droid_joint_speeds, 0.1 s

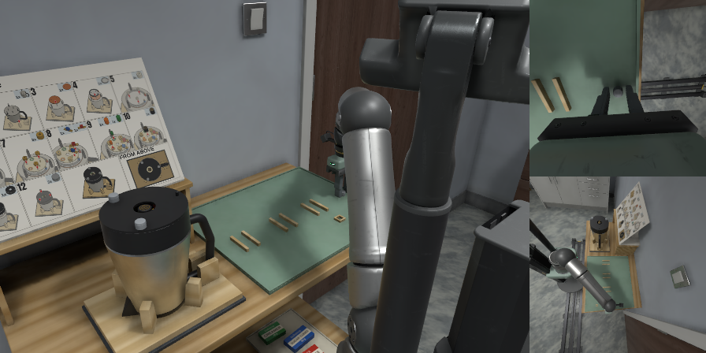R joints 33 30 -12 86 7 64 -49, 460 -375 23, 0 0 -100, 3 -100 0, 29. Torso joints 309. Base. Camera -242 484 620, 70 -56 -45, -62 -78 0

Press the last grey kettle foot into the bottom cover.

[0.00, 0.00, 0.00, 0.00, 0.00, 0.00, 0.00, 1.00, 0.000, 0.000, 0.000, 0.00]
